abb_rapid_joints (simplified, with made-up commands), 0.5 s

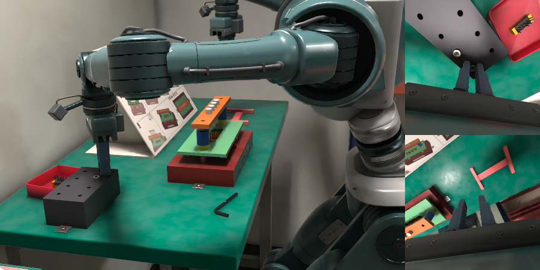R joints 88 79 -68 125 102 -106 -115, 333 -329 199, 0 1 -100, -29 -96 0, 24. L joints 94 41 -102 97 -89 81 89, 484 191 68, 1 1 -100, 56 -83 -1, 12. Torso joints 339. Base. Camera 38 1051 456, 25 -91 -32, -97 -25 -3
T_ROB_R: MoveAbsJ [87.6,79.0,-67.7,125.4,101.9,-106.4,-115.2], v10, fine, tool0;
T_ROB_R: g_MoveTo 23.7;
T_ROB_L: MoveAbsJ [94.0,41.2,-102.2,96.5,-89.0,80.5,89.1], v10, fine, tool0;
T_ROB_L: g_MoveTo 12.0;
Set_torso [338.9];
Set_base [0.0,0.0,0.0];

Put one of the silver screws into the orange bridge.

T_ROB_L: MoveAbsJ [94.2,41.1,-102.1,96.3,-88.8,80.8,88.9], v10, fine, tool0;
T_ROB_L: g_MoveTo 0.0;
Set_base [-0.2,0.2,0.0];
